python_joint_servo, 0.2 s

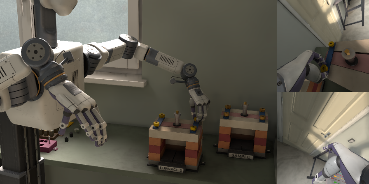R joints 99 89 -65 125 -92 88 -145, 420 -380 492, 0 0 -100, 100 0 0, 96, tips 15 -12 123, 21 106 124, 4 106 125, -13 107 122, -28 104 102. L joints 59 91 -81 79 132 -50 -71, 442 580 204, -1 1 -100, -79 61 1, 20, tips 15 -29 124, 24 -64 125, 6 -64 125, -10 -42 57, -22 -42 51. Torso joints 819. Base. Camera 929 -1181 896, -39 87 -30, 91 41 0
right.servo_j([1.731, 1.556, -1.132, 2.175, -1.602, 1.537, -2.523])
right.gripper.move(0.096)
right.move_thumb(0.015, -0.012, 0.123)
right.move_index(0.021, 0.106, 0.124)
right.move_middle(0.004, 0.106, 0.125)
right.move_ring(-0.013, 0.107, 0.122)
right.move_little(-0.028, 0.104, 0.102)
left.servo_j([1.033, 1.588, -1.416, 1.372, 2.303, -0.872, -1.231])
left.gripper.move(0.020)
left.move_thumb(0.015, -0.029, 0.124)
left.move_index(0.024, -0.064, 0.125)
left.move_middle(0.006, -0.064, 0.125)
left.move_ring(-0.010, -0.042, 0.057)
left.move_little(-0.022, -0.042, 0.051)
torso.move(0.819)
base.move(0.000, 0.000, 0.000)

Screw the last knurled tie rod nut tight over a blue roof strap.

right.servo_j([1.730, 1.558, -1.133, 2.173, -1.602, 1.535, -2.525])
left.servo_j([1.068, 1.431, -1.364, 1.112, 2.314, -1.287, -1.690])
left.gripper.move(0.005)
left.move_thumb(0.014, -0.046, 0.119)
left.move_index(0.023, -0.057, 0.123)
left.move_middle(0.005, -0.056, 0.122)
left.move_ring(-0.010, -0.042, 0.056)
left.move_little(-0.021, -0.041, 0.052)
